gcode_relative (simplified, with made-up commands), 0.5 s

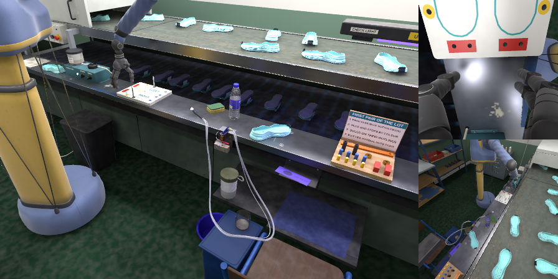R 449 -411 796, 0 1 -100, -83 55 0, 120, tips 0 -72 176, 15 70 178, -15 70 178. Base. Camera -1393 -1128 1562, 83 5 -55, 6 -100 1

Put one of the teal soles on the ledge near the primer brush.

G91 G1 X13.4 Y65.5 Z111.7 A0.0 B0.0 C0.0 S120.1
